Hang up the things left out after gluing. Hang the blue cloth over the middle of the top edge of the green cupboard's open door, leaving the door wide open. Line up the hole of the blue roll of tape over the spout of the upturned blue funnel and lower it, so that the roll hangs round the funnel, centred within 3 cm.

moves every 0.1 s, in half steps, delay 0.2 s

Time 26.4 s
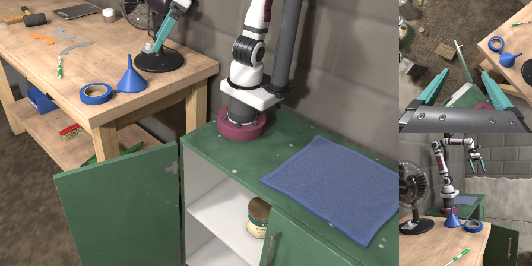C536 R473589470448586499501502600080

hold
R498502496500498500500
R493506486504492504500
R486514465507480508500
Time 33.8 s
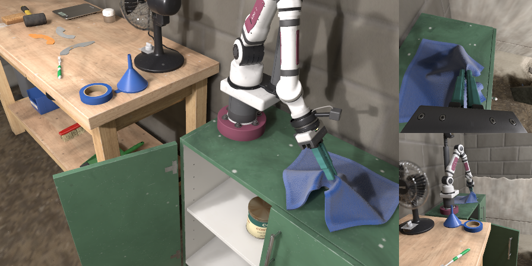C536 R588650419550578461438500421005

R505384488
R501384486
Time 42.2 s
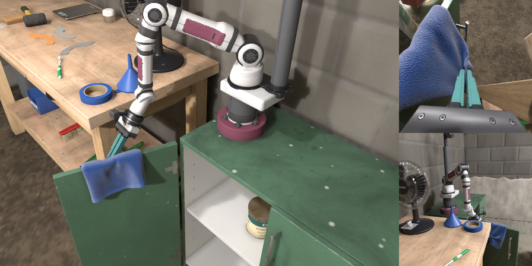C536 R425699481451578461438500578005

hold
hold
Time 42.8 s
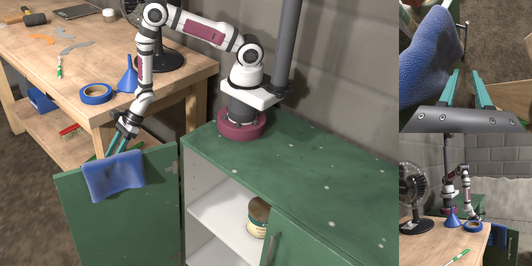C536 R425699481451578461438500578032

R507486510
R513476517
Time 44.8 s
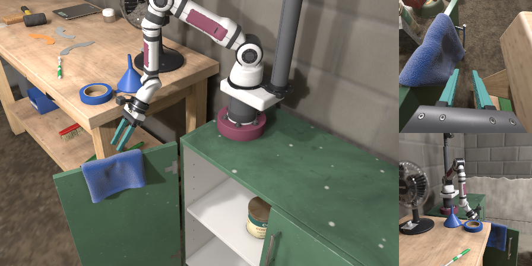C536 R430690488451578461438500578032

hold
hold
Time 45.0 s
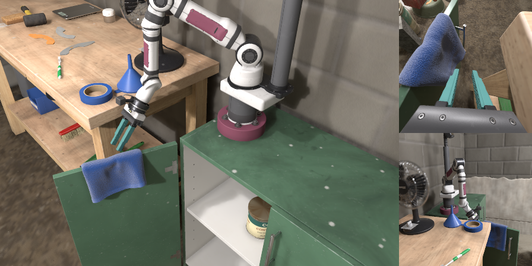C536 R430690488451578461438500578032

hold
R500478500500502500500
R498452500500502500503
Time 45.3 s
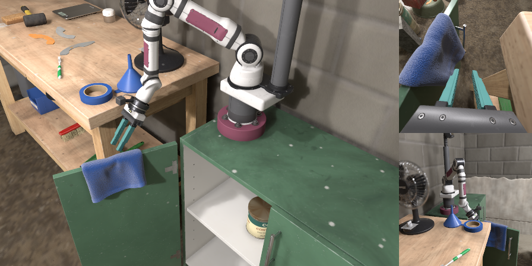C536 R430690488451578461438500578032

R498426500500504500500
R498408500
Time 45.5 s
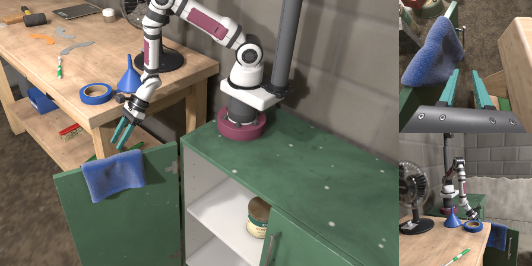C536 R429685488451578462439500579032

R498396502500504500500
R498392504498506500500
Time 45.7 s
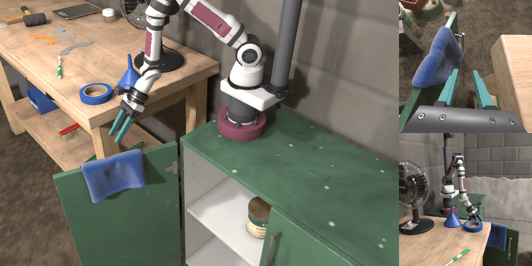C536 R429675488450578462440500580035

R493390510498508502500
R489392517500508502504
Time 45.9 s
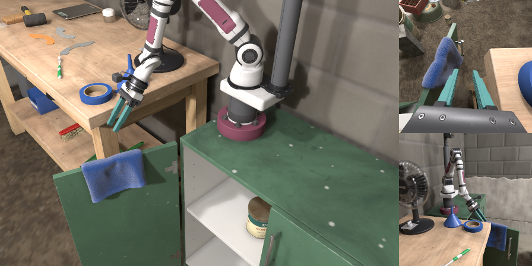C536 R429664488449578463442500581035

R480398533500510500500
R471408548498512500504
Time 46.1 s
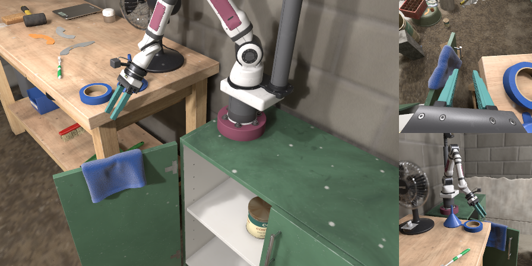C536 R428652490447577465444500583039

R459436570498516502500
R450468585500518502503
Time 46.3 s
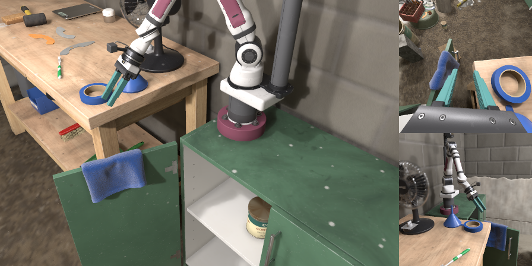C536 R425642495446577467448500585043

R450502585500518502500
R455526575500516502500
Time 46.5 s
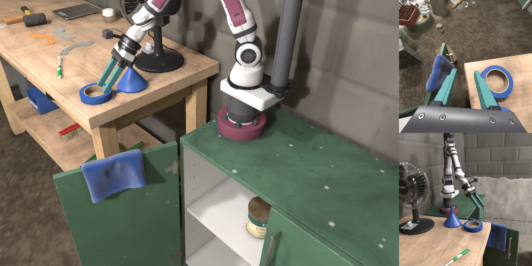C536 R420638503444577470453500588046

R467536548500512502500
R481536521
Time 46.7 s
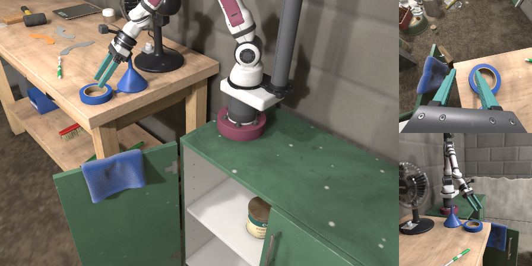C536 R416641511442577473458501591046

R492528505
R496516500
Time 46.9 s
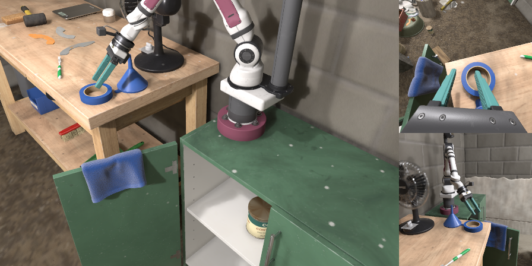C536 R413645514441576474460501592046

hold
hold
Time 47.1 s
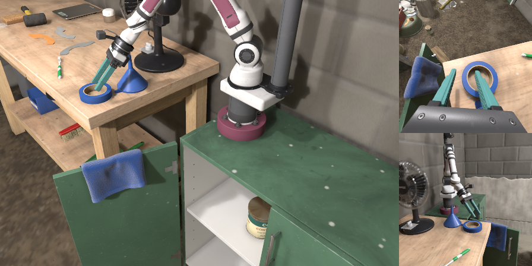C536 R413646514441576474460500592046

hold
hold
